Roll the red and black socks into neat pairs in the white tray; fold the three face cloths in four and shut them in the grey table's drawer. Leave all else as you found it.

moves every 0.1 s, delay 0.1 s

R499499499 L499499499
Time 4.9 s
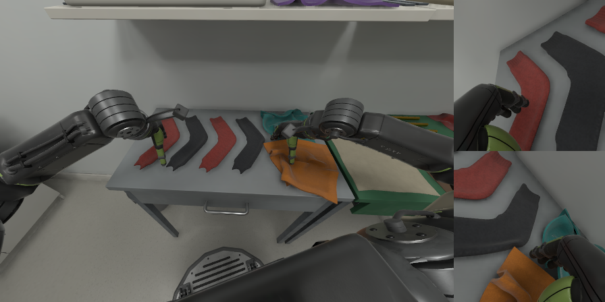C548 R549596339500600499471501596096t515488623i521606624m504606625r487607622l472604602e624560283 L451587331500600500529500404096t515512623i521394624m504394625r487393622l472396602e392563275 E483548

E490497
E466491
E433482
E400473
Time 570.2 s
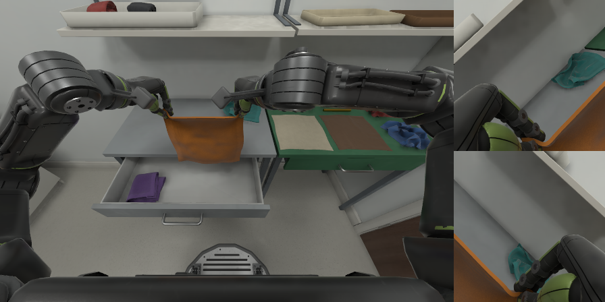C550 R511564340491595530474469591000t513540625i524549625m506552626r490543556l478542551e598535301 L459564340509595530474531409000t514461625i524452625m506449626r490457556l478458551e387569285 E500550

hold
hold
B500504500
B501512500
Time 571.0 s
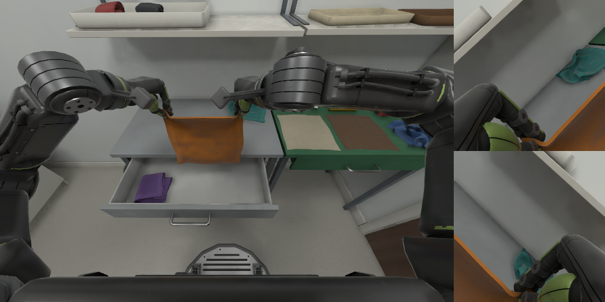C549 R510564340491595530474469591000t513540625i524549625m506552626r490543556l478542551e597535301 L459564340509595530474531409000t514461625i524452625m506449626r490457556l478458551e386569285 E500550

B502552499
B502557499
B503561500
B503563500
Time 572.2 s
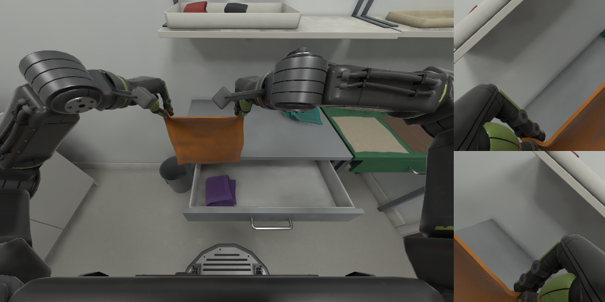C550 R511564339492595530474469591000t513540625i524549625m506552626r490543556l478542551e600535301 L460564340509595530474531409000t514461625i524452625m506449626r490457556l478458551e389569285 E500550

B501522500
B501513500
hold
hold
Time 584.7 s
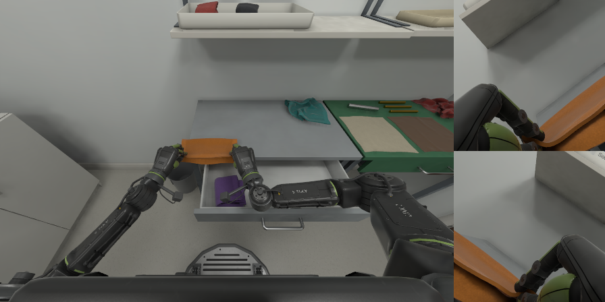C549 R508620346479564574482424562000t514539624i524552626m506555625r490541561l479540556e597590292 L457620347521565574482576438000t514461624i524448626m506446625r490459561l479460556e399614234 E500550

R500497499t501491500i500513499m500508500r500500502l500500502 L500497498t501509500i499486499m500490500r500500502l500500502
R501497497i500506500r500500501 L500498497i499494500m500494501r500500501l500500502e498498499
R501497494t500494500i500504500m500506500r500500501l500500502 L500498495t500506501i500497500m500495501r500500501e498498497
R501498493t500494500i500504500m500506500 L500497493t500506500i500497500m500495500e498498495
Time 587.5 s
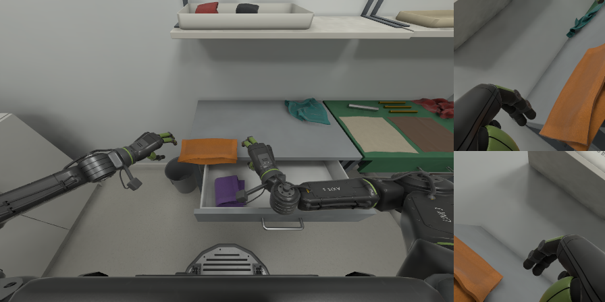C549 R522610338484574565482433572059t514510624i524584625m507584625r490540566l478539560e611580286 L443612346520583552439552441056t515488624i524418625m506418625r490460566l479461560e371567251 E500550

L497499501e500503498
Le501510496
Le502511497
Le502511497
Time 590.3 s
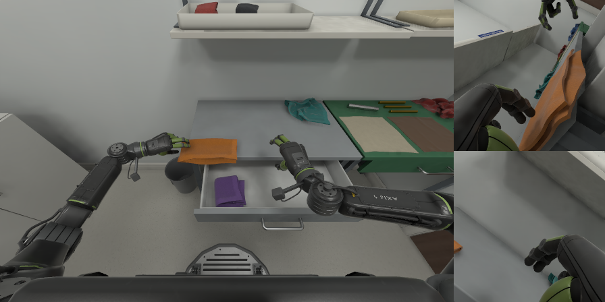C549 R546608337488576563486436575071t515503624i524590625m507590625r490540566l478539560e627569266 L452625359556566550424565500063t514492624i524414625m507414625r490460566l479461560e397606265 E500550

hold
L503501499t501502500i500498500m500498500
L507504499
L509503499
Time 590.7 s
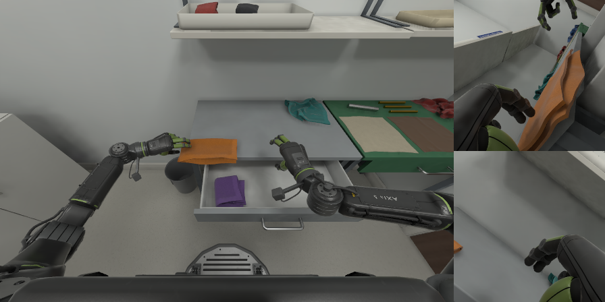C549 R546608337488576563486436575071t515503624i524590625m507590625r490540566l478539560e627569267 L454626360556566550423564500065t515493624i524413625m507413625r490460566l479461560e398606265 E500550

L510501499t500501500
L510499499
L510499499
L510499500
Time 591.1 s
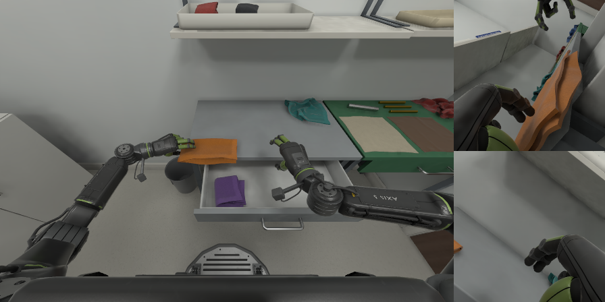C549 R546608337488576563486436575071t515503624i524590625m507590625r490540566l478539560e627569267 L458627359556566550423564500066t515494624i524413625m507412625r490460566l479461560e399607265 E500550

L510499500t500498500i500502500m500501500e500500501
L507498499t500499500i500501500
L503497499
L500497499t500495500i500503500m500503500r500500499l500500499
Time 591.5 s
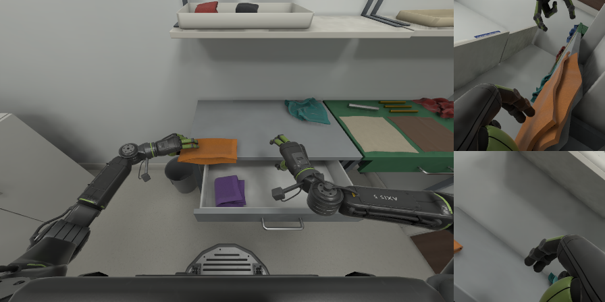C549 R546608337488576563486436575071t515503624i524590625m507590625r490540566l478539560e627569267 L461626360556566550423564500064t515493624i524414625m507413625r490460566l479461560e399607266 E500550

L499497499i500505500m500505500r500499500
L498496499i500503500m500502500r500500499
L498496500t500496500i500504500m500504500r500500501
L498496500i500502500m500502500r500501500
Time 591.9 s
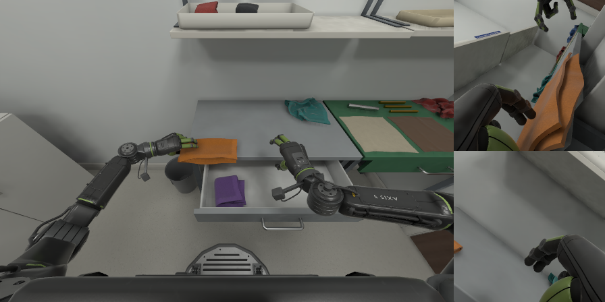C549 R546608337488576563486436575071t515503624i524590625m507590625r490540566l478539560e627569266 L460625360556566550423564500056t515488624i524418625m507417625r490460566l478461559e399607266 E500550

L497497499t500493499i499504500m500504499r500500498l501500499
L497497499t499500500i500501500m500501500r499500500l501500501
L498497499t500495500i500503500m500503500r500500499l501500500
L498496500t500498500i500504500m500504500r500500501l500500501
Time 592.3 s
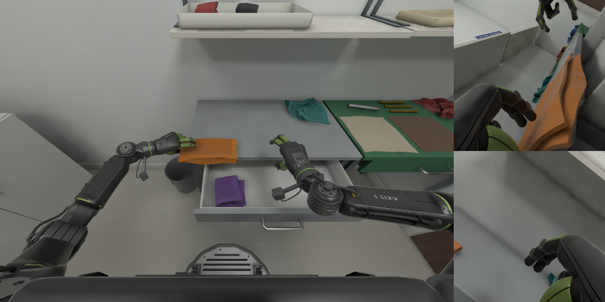C549 R546608337488576563486436575071t515503624i524590625m507590625r490540566l478539560e627569266 L459624359556566550423564500047t515483624i524421625m506421625r490460565l479461559e398606266 E500550

L498496500t500496500i500505500m500505500
L498497499t500497500i500504500m500505500
L498497499t500496500i500505500m500504500
L498497499i500504500m500504500
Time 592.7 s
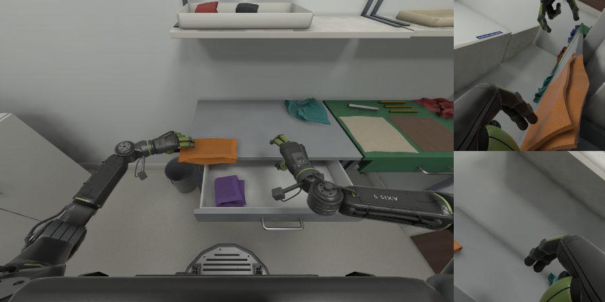C549 R546608337488576563486436575071t515503624i524590625m507590625r490540566l478539560e627569266 L459623360556566550423564500039t515480624i524426625m506426625r490460566l479461559e398606266 E500550

L498497499t500497500i500504500m500504500
L498498499t500497500i500504500m500504500
L498498499t499497500i500504500m500504500
L498498499t499496500i500504500m500504500
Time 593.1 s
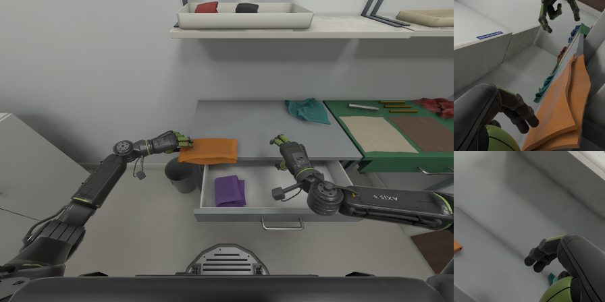C549 R546608337488576563486436575071t515503624i524590625m507590625r490540566l478539560e627569266 L458623360556566550423564500030t515476624i524432625m506431625r490460566l479461560e397605266 E500550

L498498499t500496500i500504500m500504500
L498498499t500496500i500504500m500504500
L498498500500500501500t500496500i500504500m500504500
L498498500t500496500i500504500m500504500
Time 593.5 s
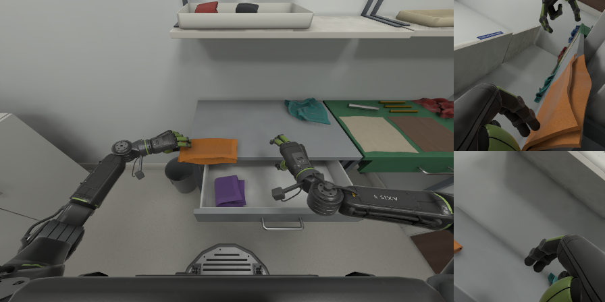C549 R546608337488576563486436575071t515503624i524590625m507590625r490540566l478539560e627569267 L457622360555567550423564500021t515472624i524437625m506436625r490460566l479461560e397605266 E500550

L498498499t500496500i500504500m500504500
L498498499500500501500t500496500m500504500
L498498499t500496500i500505500m500504500
L498498499501500501500t500496500m500504500
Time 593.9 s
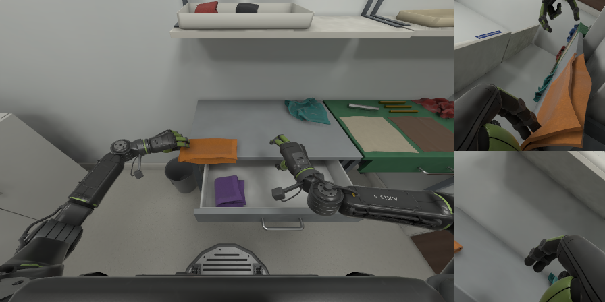C549 R546608337488576563486436575071t515503624i524590625m507590625r490540566l478539560e627569267 L456622360554567550422563500012t515467624i524441625m506441625r490460566l479461560e396604266 E500550

L498499499t500496500i500505500m500504500
L498499499500500501500t500496500i500505500m500505500
L498499499t500495500i500506500m500505500
L499498500500500501500t500494500i500506500m500505500
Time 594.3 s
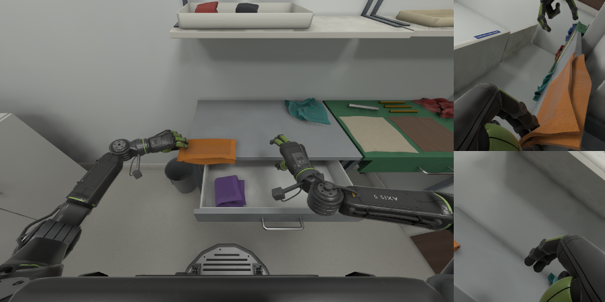C549 R546608337488576563486436575071t515503624i524590625m507590625r490540566l478539560e627569266 L455622359554568550422562500005t515465625i524445626m507445626r490460566l479461560e396604266 E500550

Lt500493499i499508498m500506499
L500499499t500497499m500507499
Li499504499m499508499
Lt500488497i498506498m499505497
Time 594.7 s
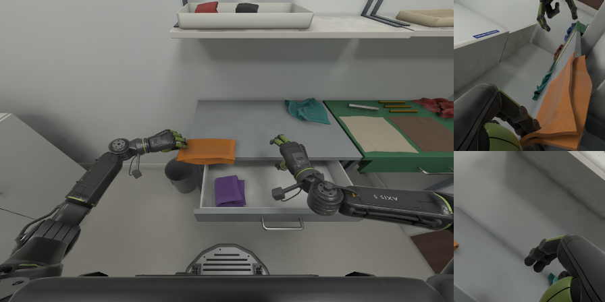C549 R546608337488576563486436575071t515503624i524590625m507590625r490540566l478539560e627569267 L455622360553568550421562500004t515467626i525448626m507448627r490460566l479461560e395604266 E500550

Lt501481494i497508497m499506495r500500497l500500497
Lt502477492i497510496m499507494l501500497
Lt502478493r500500497
Lr500500497l501499498
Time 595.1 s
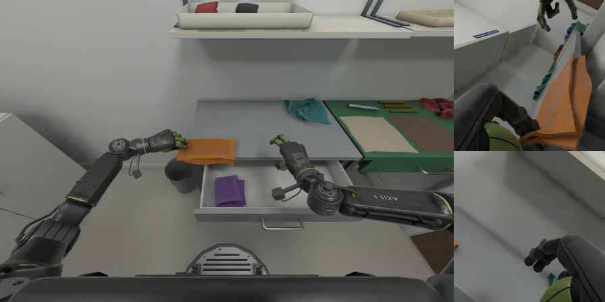C549 R546608337488576563486436575071t515503624i524590625m507590625r490540566l478539560e627569267 L455622360553568550421562500003t515464625i525448626m507446626r490460563l479461557e395604266 E500550

Ll501500498
Lr500500497l500500498
Lr500500497l500500498
L501498499l500500498
L504493499500500503500r500499497l500499498
L506488500500500505500l500499498
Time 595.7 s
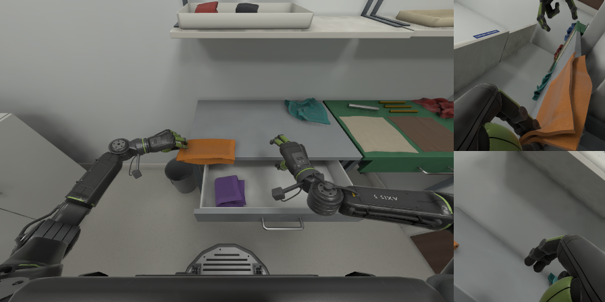C549 R546608337488576563486436575071t515503624i524590625m507590625r490540566l478539560e627569266 L455621359553568550421561500002t515464626i525448626m507445627r490460559l479460553e395603266 E500550

L508484500500500506500
L509485499500500507500r500499499l500499499
L509486499501500508500l500499499
L509486499500500509500r499499499
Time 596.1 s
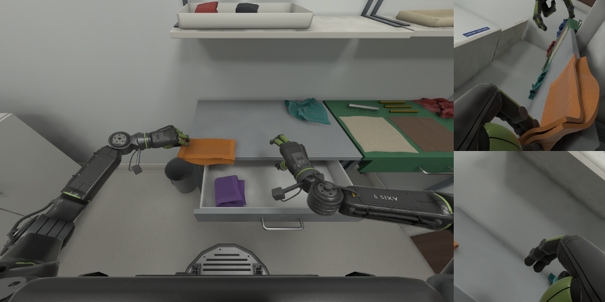C549 R546608337488576563486436575071t515503624i524590625m507590625r490540566l478539560e627569266 L459616360546573550415553500002t515464626i525448626m507445626r490459557l478459552e392599268 E500550

L510486499500500509500r499498499
L510486500500500509500e494483511
L510487499500500509500
L511487499500501510500
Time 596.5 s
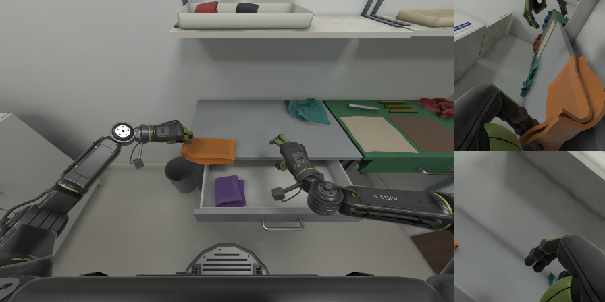C549 R546608337488576563486436575071t515503624i524590625m507590625r490540566l478539560e627569266 L462611360535579550409541500002t515464626i525448626m507446626r490457556l478458551e390592273 E500550

L512487499500501511500
L512487499500501511500
L513488498501501512500
L513490498500501512500
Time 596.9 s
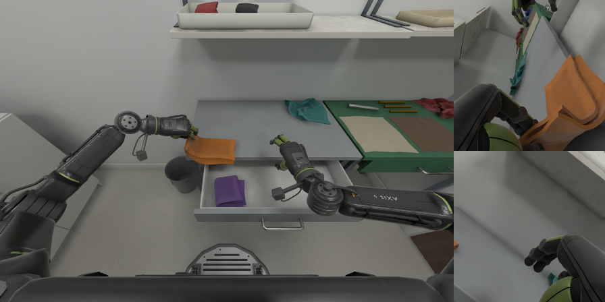C549 R546608337488576563486436575071t515503624i524590625m507590625r490540566l478539560e627569266 L467606360522584550403525501002t515464626i525448626m507446626r490457556l478458551e391586280 E500550

L515491498500501512500
L515492499500501513500
L515493499501501512500t501480493
L515493499501501512500
